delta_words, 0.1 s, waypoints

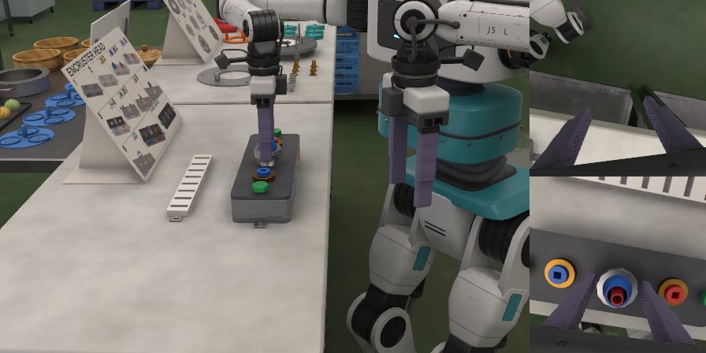R -18 545 1373, 0 100 0, 7 0 100, 67. L 203 459 976, -1 100 -1, 24 0 -97, 80. Base. Camera 633, -2 41 91, 100 4 0

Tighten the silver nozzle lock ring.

R down 1 ccw 16 L left 1 away 1 tipaway 0 B500500500
